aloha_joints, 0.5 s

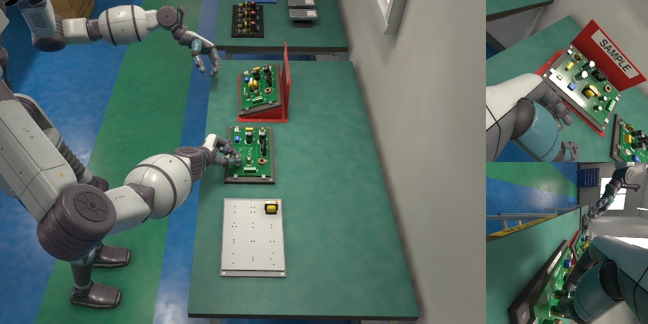R joints 71 43 -104 103 -38 -9 35, 616 15 56, 77 27 -57, -29 95 6, 2, tips 21 44 153, 24 75 154, 9 56 79. L joints -10 30 24 107 76 -58 43, 492 426 101, 27 -87 -41, -78 -45 44, 30, tips 22 -33 153, 30 -83 154, 6 -83 154. Torso joints 546. Base. Camera 669 -1013 1122, -2 69 -73, 100 4 1
[-0.171, 0.522, 0.424, 1.859, 1.328, -1.014, 0.758, 0.25, 0.022, -0.033, 0.153, 0.030, -0.083, 0.154, 0.006, -0.083, 0.154, 1.236, 0.747, -1.807, 1.803, -0.666, -0.165, 0.606, 0.01, 0.021, 0.044, 0.153, 0.024, 0.075, 0.154, 0.009, 0.056, 0.079, 0.546, 0.000, 0.000, 0.000]

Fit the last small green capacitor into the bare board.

[-0.171, 0.521, 0.424, 1.859, 1.329, -1.014, 0.758, 0.25, 0.021, -0.033, 0.153, 0.030, -0.083, 0.155, 0.006, -0.084, 0.154, 1.183, 0.755, -1.748, 1.793, -0.689, -0.144, 0.618, 0.00, 0.022, 0.049, 0.151, 0.025, 0.070, 0.153, 0.009, 0.055, 0.080, 0.546, 0.000, 0.000, 0.000]
